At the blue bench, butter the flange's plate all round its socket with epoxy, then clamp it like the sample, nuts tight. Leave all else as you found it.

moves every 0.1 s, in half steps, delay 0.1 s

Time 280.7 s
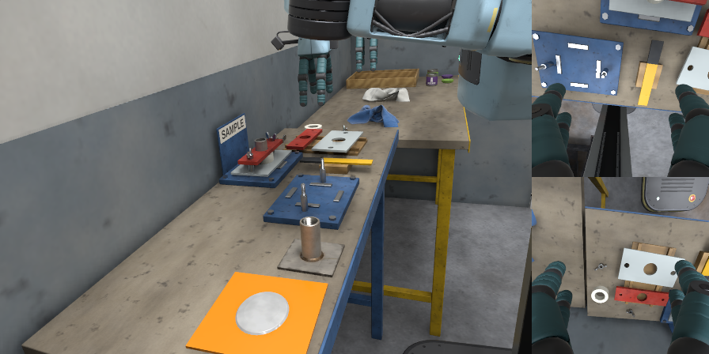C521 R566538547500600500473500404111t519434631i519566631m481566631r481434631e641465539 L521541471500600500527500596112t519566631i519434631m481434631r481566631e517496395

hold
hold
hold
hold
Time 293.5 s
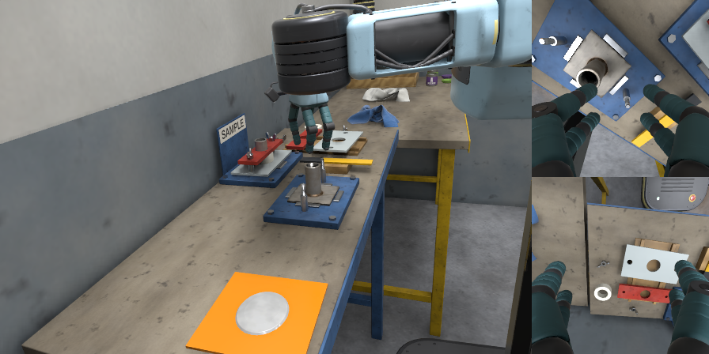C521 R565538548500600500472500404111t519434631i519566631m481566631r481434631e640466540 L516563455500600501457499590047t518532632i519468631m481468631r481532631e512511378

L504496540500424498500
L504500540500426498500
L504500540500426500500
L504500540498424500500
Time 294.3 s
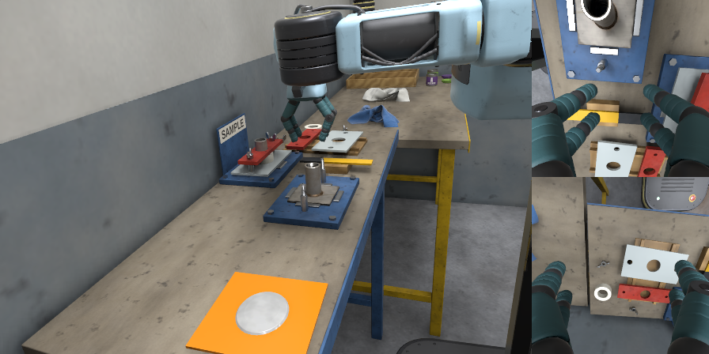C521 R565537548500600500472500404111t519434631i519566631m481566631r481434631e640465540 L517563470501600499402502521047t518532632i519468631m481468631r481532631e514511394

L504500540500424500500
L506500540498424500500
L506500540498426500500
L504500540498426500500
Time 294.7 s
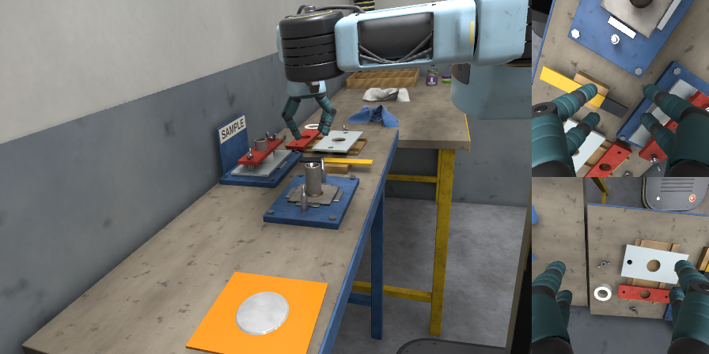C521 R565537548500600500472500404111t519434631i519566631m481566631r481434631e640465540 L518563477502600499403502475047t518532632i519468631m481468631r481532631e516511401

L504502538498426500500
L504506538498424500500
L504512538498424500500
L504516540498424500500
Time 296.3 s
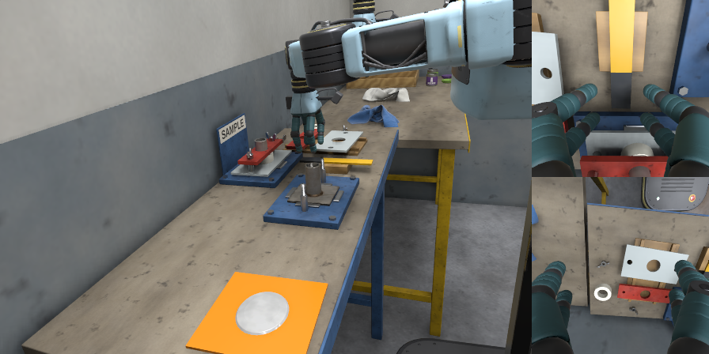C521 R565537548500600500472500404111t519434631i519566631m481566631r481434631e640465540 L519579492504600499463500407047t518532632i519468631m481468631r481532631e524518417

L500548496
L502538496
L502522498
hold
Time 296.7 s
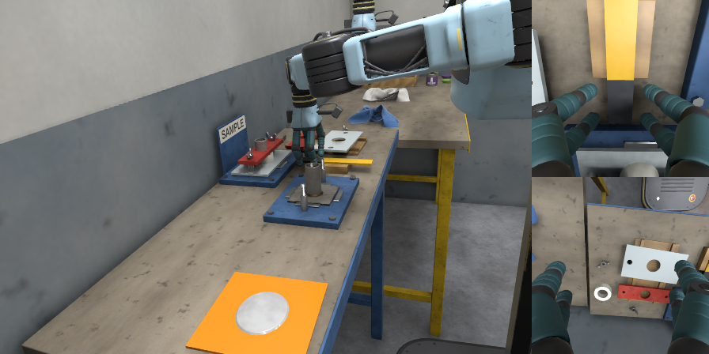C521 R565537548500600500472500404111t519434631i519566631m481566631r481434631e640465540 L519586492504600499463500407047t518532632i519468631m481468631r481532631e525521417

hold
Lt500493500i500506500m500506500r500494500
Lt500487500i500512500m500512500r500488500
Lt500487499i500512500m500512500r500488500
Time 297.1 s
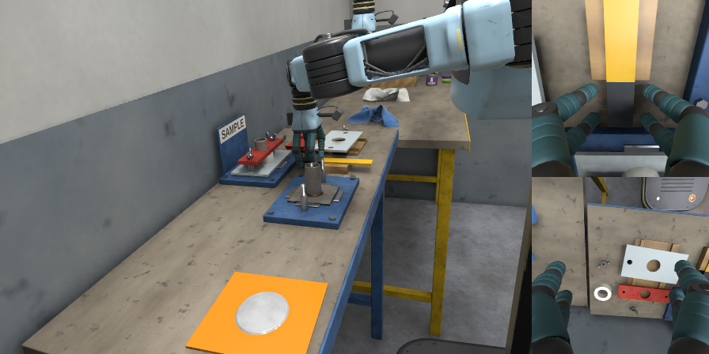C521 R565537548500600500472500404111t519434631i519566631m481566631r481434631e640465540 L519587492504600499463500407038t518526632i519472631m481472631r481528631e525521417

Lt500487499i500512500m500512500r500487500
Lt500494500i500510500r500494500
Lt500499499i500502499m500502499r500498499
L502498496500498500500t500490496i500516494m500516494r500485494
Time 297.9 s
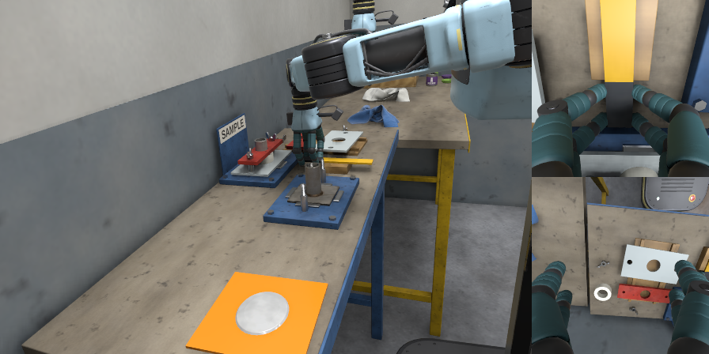C521 R565537548500600500472500404111t519434631i519566631m481566631r481434631e640465540 L519586492504600499463500407021t518517630i519480631m481481631r481518631e525521417

hold
Lr500466480
Lt500484492i500526484m500525485r500476485
Lt501487495i500520488m500522487r500479487
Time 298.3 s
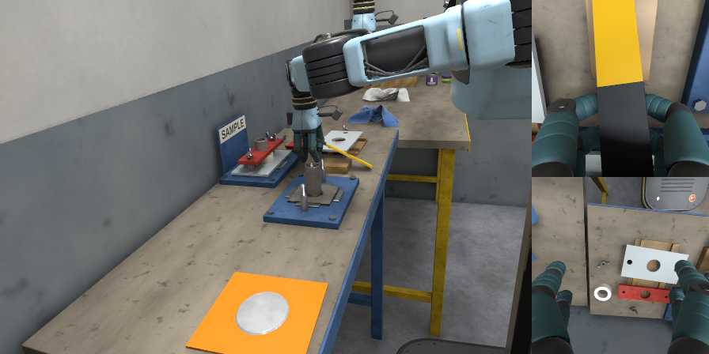C521 R565537548500600500472500404111t519434631i519566631m481566631r481434631e640465540 L519586492504600499463500407000t518505625i519495625m481494626r481504626e525521417

Lt500508506i500492506m500493505r500509505
Lt500502502i500502501m500503500r500498500
Lt500493497i500514493m500515493r500485493
Lt500489495i500518491m500518491r500482491
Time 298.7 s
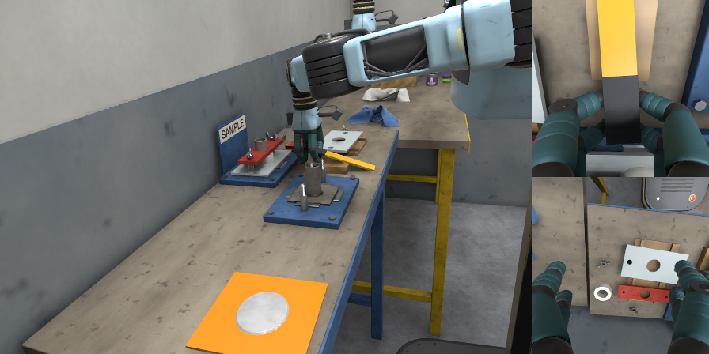C521 R565537548500600500472500404111t519434631i519566631m481566631r481434631e640465540 L519586492504600499463500407000t518508628i519495627m481494628r481506628e525521417

Lt500494497i500510494m500512494r500488494
Lt500508501i500494501m500495500r500505500
Lt500520503i500478504m500480503r500521503
Lt500522503i500475504m500476503r500524503
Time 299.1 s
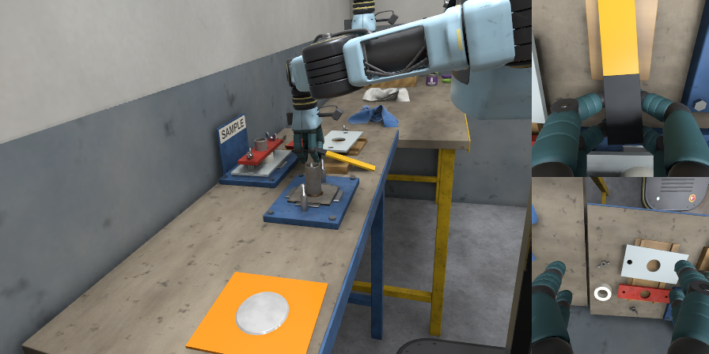C521 R565537548500600500472500404111t519434631i519566631m481566631r481434631e640465540 L519586492504600499463500407007t518514629i519491628m481490629r481510628e525521417

Li500479503r500520503
hold
hold
hold
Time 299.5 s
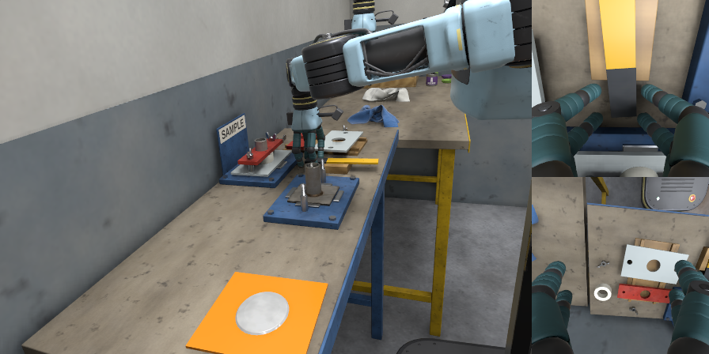C521 R565537548500600500472500404111t519434631i519566631m481566631r481434631e640465540 L519586492504600499463500407042t518530631i519471631m481471631r481529631e525521417

hold
L498498496t500497500i500502500m500502500r500498500
L496498496t500491500i500508500m500508500r500492500
L496498496t500496499i500506499m500506499r500494499
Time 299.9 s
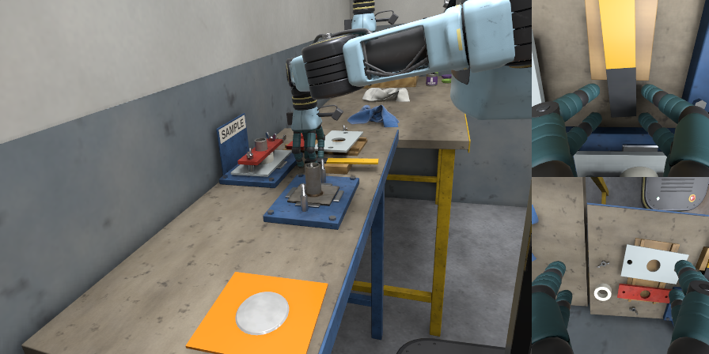C521 R565537548500600500472500404111t519434631i519566631m481566631r481434631e640465540 L518586492504600499463500407038t518527631i519472631m481472631r481528631e525521417

L498500496t500496500i500504500m500504500r500496500
Lt500495500i500505500m500505500r500495500
Lt500496500
Lt500496500i500504500m500504500r500495500
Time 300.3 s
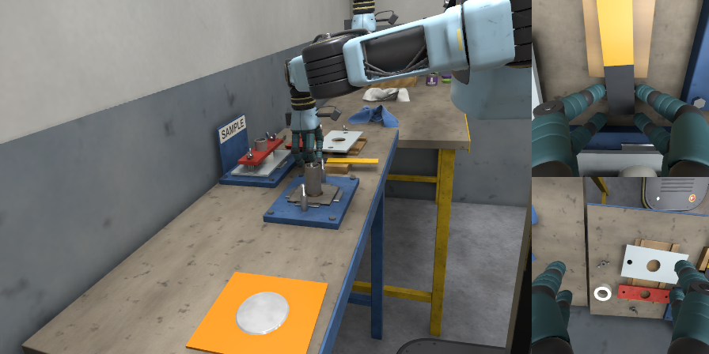C521 R565537548500600500472500404111t519434631i519566631m481566631r481434631e640465540 L518586492504600499463500407026t518521631i519478631m481478631r481521631e525521417

Lr500498499
Lt500495499i500507498m500506498r500494498
Lt500494498i500509497m500508497r500492497
Li500509497
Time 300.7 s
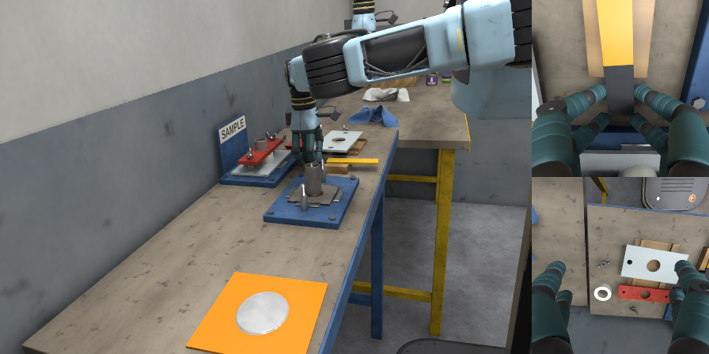C521 R565537548500600500472500404111t519434631i519566631m481566631r481434631e640465540 L518586492504600499463500407024t518520631i519479631m481482630r481517630e525521417

L500498498t500493498i500511497m500506498r500494498
L496498502
L490498506m500502500r500498500
L486498509
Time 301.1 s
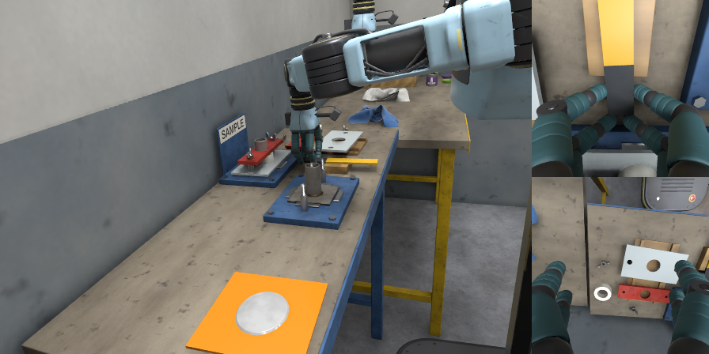C521 R565537548500600500472500404111t519434631i519566631m481566631r481434631e640465540 L517586492504600499463500407023t518519631i519480631m481489628r481511628e525521417

L484498509
hold
hold
L500498498t500494498i500509497m500499500r500501500
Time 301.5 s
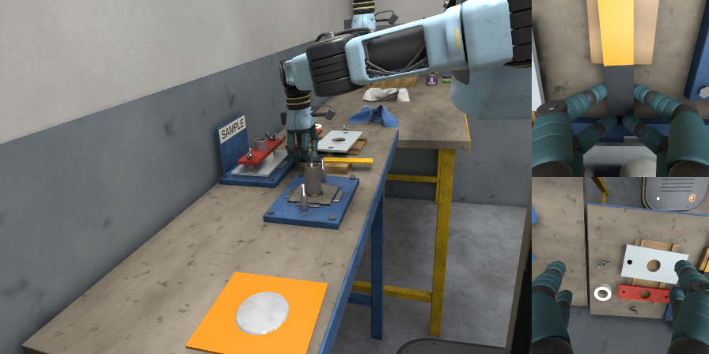C521 R565538548500600500472500404111t519434631i519566631m481566631r481434631e640465540 L515586494504600498463500407023t518519631i519480631m481489628r481510628e527521420

Lt500495499i500509498
Li500508498m500498501r500502501
Lt500496499i500506498m500499500
Lt500499499i500502499m500501500r500499500
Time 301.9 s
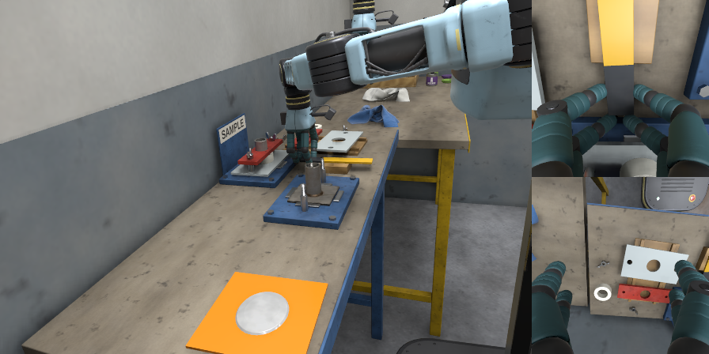C521 R565537548500600500472500404111t519434631i519566631m481566631r481434631e640465540 L515586494504600499463500407024t518519631i519479631m481488629r481512629e527521420

Lt500501500i500499500m500500499r500500499
Lt500503500i500497500m500497500r500502500
Lt500505500i500495500m500495500r500505500
Lt500508500i500492500m500488502r500513502
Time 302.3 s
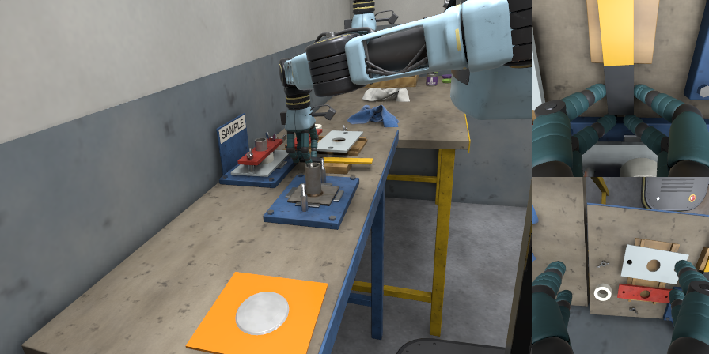C521 R565537548500600500472500404111t519434631i519566631m481566631r481434631e640465540 L515586494504600499463500407028t518522631i519477631m481487628r481512628e527521420

Lt500506500i500495500m500488502r500513502
Lm500489502r500511502
Lr500507501
Lm500496501
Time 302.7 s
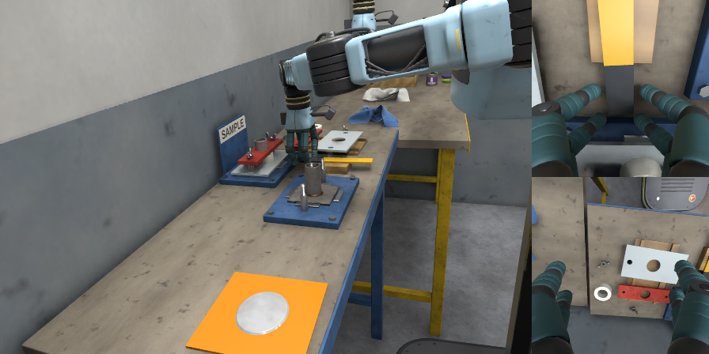C521 R565537548500600500472500404111t519434631i519566631m481566631r481434631e640465540 L515586494504600499463500407040t518528631i519472631m481474630r481525631e527521420

hold
L510498494500498500500
L518498491500494500500
L524498489500492500500
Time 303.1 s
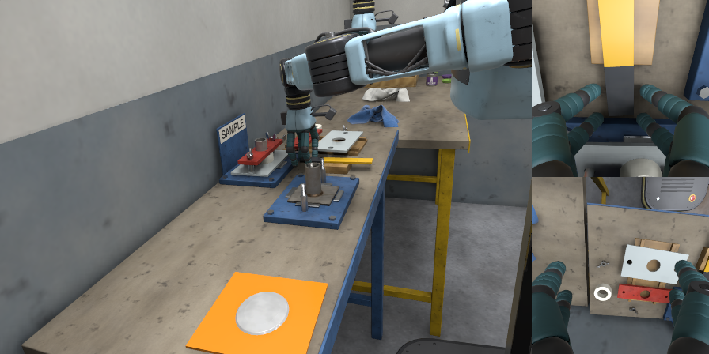C521 R565537548500600500472500404111t519434631i519566631m481566631r481434631e640465540 L516586493504600499464500407040t518528631i519472631m481472631r481527631e526521419

L522498489500492500500
L516498491500494500500
hold
hold
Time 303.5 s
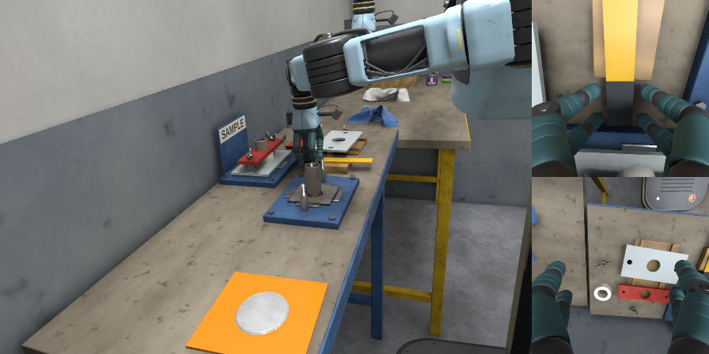C521 R565537548500600500472500404111t519434631i519566631m481566631r481434631e640465540 L519586492504600499468500405040t518528631i519472631m481472631r481527631e525521417

L502498498t500494500i500506500m500506500r500495500
Lt500488500i500512500m500512500r500489500
Lt500488500i500512500m500512500
Lt500490500i500511500m500510500r500489500
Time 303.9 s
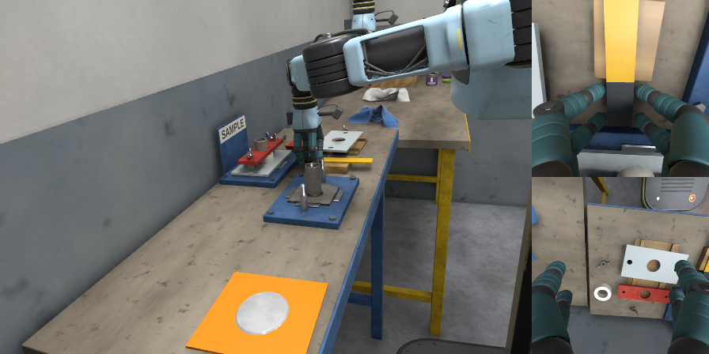C521 R565537548500600500472500404111t519434631i519566631m481566631r481434631e640465540 L519586492504600499468500405025t518520631i519479631m481480631r481521631e525521417

Lt500498499i500505498m500505498r500496499
Lt500493497i500513495m500513495r500489496
Lt500489494i500520491m500520491r500482492
Li500519492m500519492
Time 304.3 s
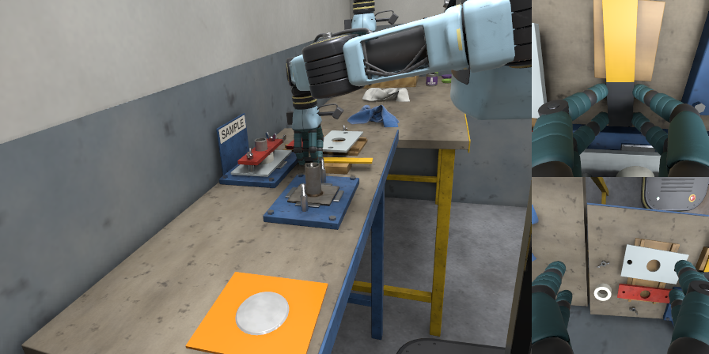C521 R565537548500600500472500404111t519434631i519566631m481566631r481434631e640465540 L519586492504600499468500405023t518520631i519480631m481481631r481520631e525521417

Li500518493
Li500517493m500517493
hold
hold
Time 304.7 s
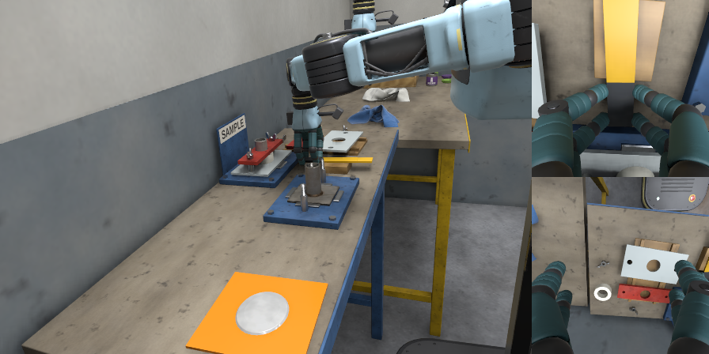C521 R565537548500600500472500404111t519434631i519566631m481566631r481434631e640465540 L519586492504600499468500405022t518519630i519481631m481481631r481519631e525521417

hold
hold
Lt500484494i500526488m500526487r500475488
Lt500483493i500527487m500528486r500473487
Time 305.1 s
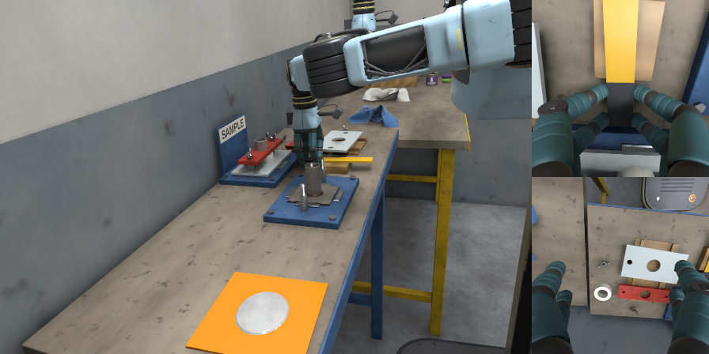C521 R565537548500600500472500404111t519434631i519566631m481566631r481434631e640465540 L519586492504600499468500405022t518519630i519481631m481481631r481519631e525521417

L502496498t500482493i500528486
Lr500473486
hold
hold
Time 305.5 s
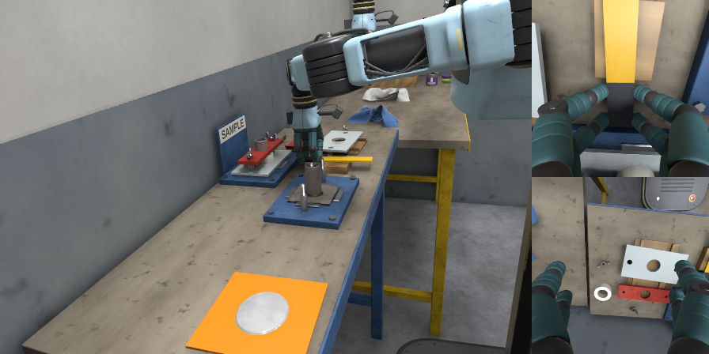C521 R565537548500600500472500404111t519434631i519566631m481566631r481434631e640465540 L519586492504600499468500405022t518519630i519481631m481481631r481519630e525521417

L502478496t500481492i500529485m500530484r500471485
L500456494502504500500t500480492i500531484m500531483r500469484
L491434484504516498500m500532483
L483426475508530494500i500531483r500469483
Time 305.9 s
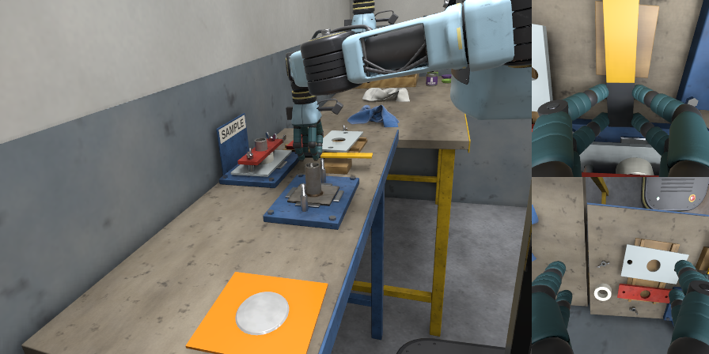C521 R565538548500600500472500404111t519434631i519566631m481566631r481434631e640465540 L518580492504600500466501406021t518519630i519481631m481481631r481519630e523518416

L478432461510542492500
L476444451514552489500
L479458443516556489500
L481466437518558491500
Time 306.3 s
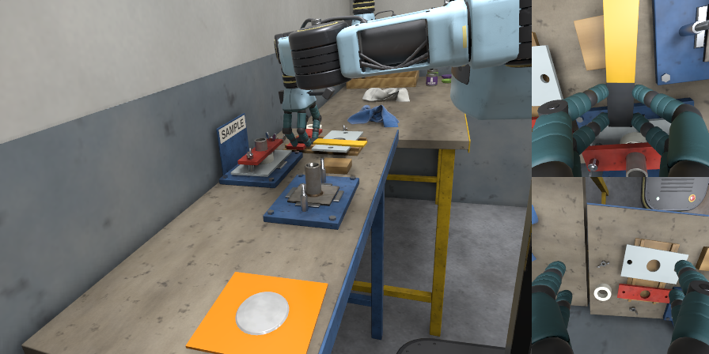C521 R565537548500600500472500404111t519434631i519566631m481566631r481434631e640465540 L514570485510599505441510420021t518519630i519481630m481481631r481519630e518515405

L487470431520560491500
L491472426520560493500
L496470418520560493500
L500470412522560495500
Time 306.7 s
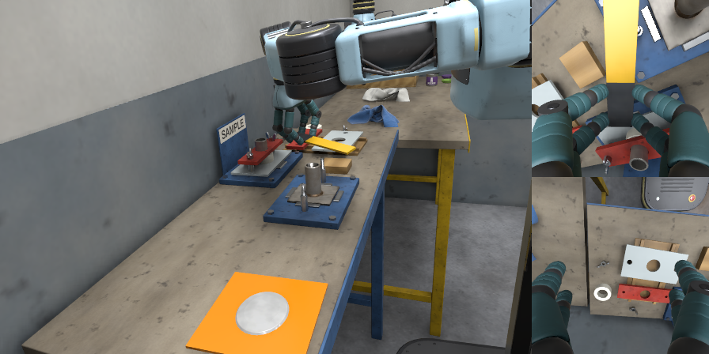C521 R565537548500600500472500404111t519434631i519566631m481566631r481434631e640466540 L512565474516598511420520444021t518519630i519481630m481481631r481519630e514515394

L501470404522560495500
L505468398524560495500
L505468388524558497500
L506466382526558497500
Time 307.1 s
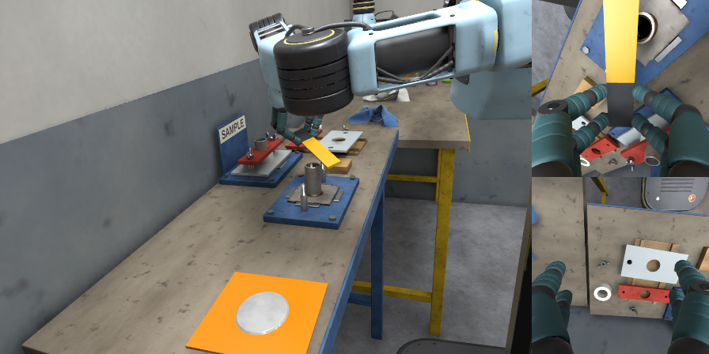C521 R565537548500600500472500404111t519434631i519566631m481566631r481434631e640466540 L512559456525595519405528483021t518519630i519481630m481481631r481519630e513517371

L506468372526558499500
L506468366528556499500
L505472362528554501500
L503474360528552501500
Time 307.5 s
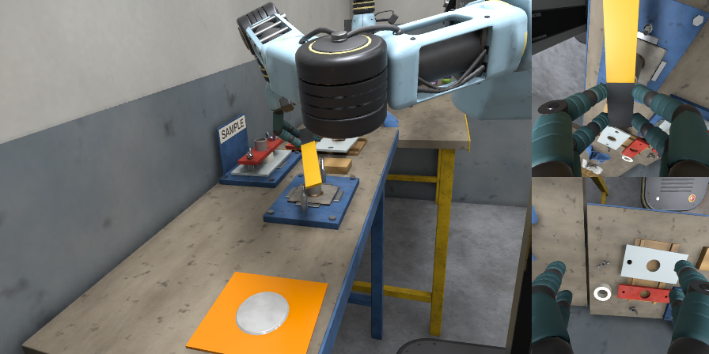C521 R565537548500600500472500404111t519434631i519566631m481566631r481434631e640466540 L513553434532591525406527520021t518519630i519481630m481481631r481519630e520518349

L501478358526550503500
L499482356526548503500
L495488356526546503500
L493494356526544503500
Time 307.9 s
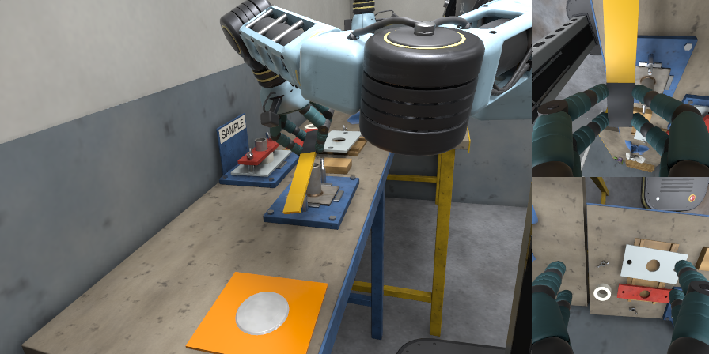C521 R565537548500600500472500404111t519434631i519566631m481566631r481434631e640466540 L513550409538588530416519551021t518519630i519481630m481481631r481519630e534516330

L491504358526542505500
L489514358526540505500
L488530366524538505500
L488544380522532503500
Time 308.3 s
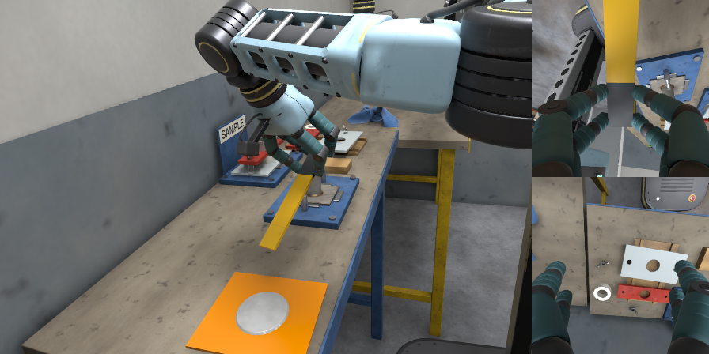C521 R565537547500600500472500404111t519434631i519566631m481566631r481434631e640466540 L511552385543583535431506572021t518519630i519481630m481481631r481519630e547512320

L492552412514524503500
L495552444508514502500
L499536474
hold
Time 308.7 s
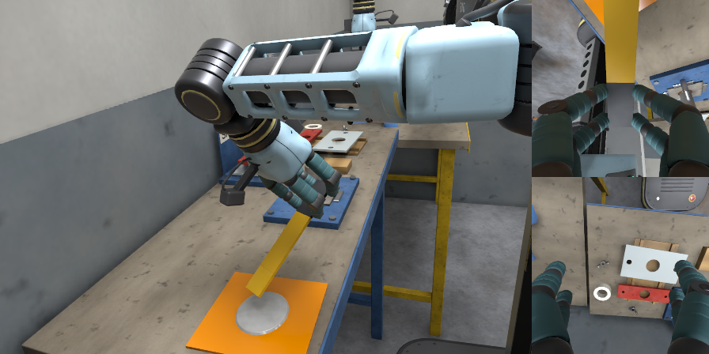C521 R565537547500600500472500404111t519434631i519566631m481566631r481434631e640466540 L509560373546581536439500579021t518519630i519481630m481481631r481519630e551511318

hold
L502500500
hold
hold
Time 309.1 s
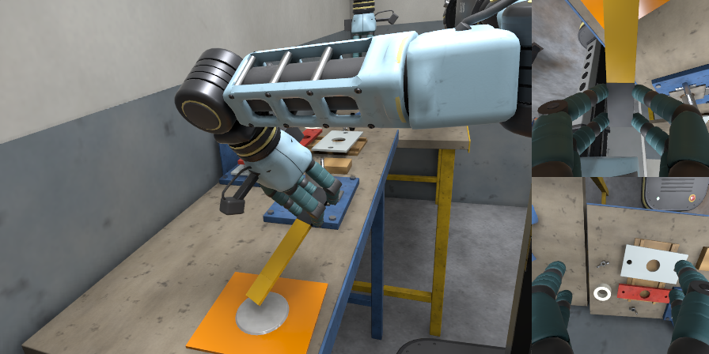C521 R565537547500600500472500404111t519434631i519566631m481566631r481434631e640466540 L509561373546581536439500579021t518519630i519481630m481481631r481519630e551511318

hold
L502500502
L500500504
hold
